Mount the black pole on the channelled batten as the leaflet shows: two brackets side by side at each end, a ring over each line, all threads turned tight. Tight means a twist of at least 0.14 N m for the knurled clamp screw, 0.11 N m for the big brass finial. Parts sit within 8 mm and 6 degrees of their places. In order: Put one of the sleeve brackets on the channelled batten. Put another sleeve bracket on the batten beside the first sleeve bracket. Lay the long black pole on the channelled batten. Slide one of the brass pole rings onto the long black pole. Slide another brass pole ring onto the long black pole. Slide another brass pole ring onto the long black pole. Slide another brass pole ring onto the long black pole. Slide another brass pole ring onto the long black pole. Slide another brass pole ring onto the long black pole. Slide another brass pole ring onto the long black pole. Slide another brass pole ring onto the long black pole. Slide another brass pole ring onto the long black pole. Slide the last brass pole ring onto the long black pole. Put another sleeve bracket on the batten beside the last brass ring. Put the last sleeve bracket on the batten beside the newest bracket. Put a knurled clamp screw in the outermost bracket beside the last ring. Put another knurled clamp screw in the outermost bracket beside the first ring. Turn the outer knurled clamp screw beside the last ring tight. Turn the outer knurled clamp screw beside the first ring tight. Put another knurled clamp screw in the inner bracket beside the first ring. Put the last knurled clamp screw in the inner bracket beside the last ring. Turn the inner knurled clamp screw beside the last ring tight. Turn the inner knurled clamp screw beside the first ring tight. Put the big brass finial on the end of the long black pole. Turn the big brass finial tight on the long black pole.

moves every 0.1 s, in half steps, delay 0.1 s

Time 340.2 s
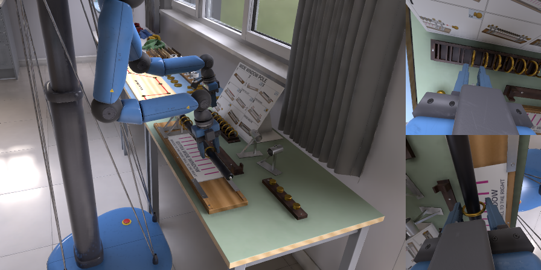C527 R507669546519598508410521462050e426609504 L516669661519598508538500407021e431606625

R452498615 L500502500
R453496617 L501520502
R452498615 L503536503
R455498612 L506544504
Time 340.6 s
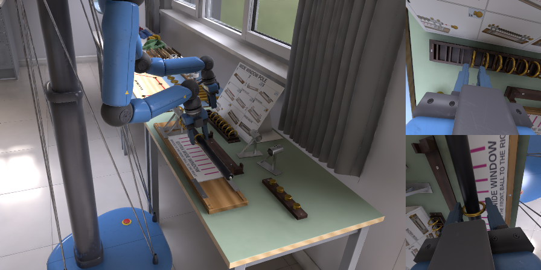C527 R497668571519598508410521462050e436610503 L516673662519598508538500407021e432606626

R458498602 L508544503
R468498579 L508538503
R478498554 L506530504
R489498528 L503516501
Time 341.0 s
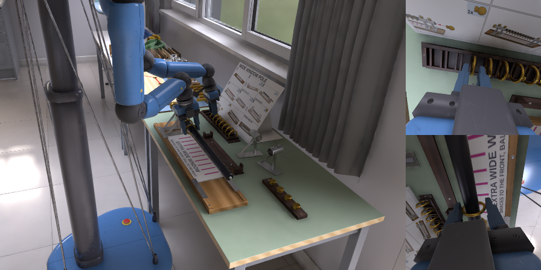C527 R490668588519598509410521462050e443611511 L518682663519598508538500407021e436604627

hold
L499498498
hold
hold
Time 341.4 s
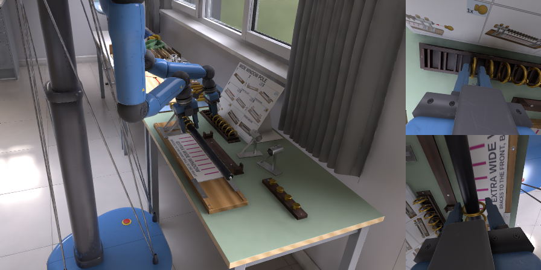C527 R489668589519598509410521463050e444611512 L518682662519598508538500407021e436604627

R501500502499498498500
R503500501502496499500
hold
R500502500500498500514 L500500500500500500478
